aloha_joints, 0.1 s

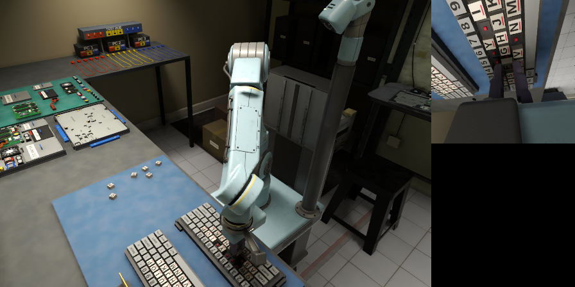R joints -19 12 23 116 -23 62 119, 367 249 918, -1 -1 -100, -100 0 1, 15. Torso joints 376. Camera 672 555 1508, -52 -65 -56, -78 62 1
[-0.337, 0.211, 0.399, 2.031, -0.399, 1.088, 2.072, 0.20, 0.376]

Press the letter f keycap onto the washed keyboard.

[-0.336, 0.211, 0.399, 2.031, -0.397, 1.086, 2.070, 0.17, 0.376]
